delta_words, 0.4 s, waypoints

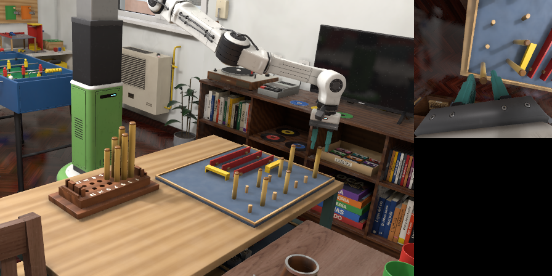R 437 525 1487, -1 100 0, -95 -1 31, 36. Base. Camera 658, 3 33 94, 100 -8 0

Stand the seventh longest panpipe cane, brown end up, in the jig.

R down 10 tipaway 0 close 36 B500500500
